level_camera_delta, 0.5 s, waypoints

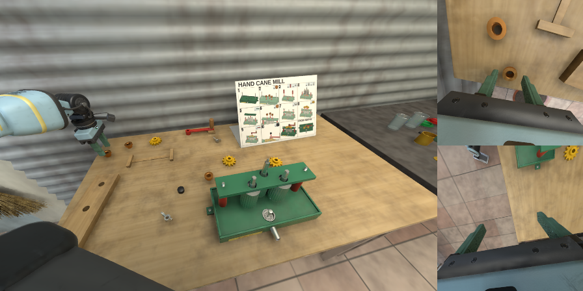R 440 166 159, 0 100 -1, -23 1 97, 110. L -500 430 470, 0 100 1, 22 0 -98, 50. Base. Head 17 41. Camera 474, 0 66 75, 100 0 0

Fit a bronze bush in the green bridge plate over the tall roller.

R500500500 L500519500500500500500 B500500500
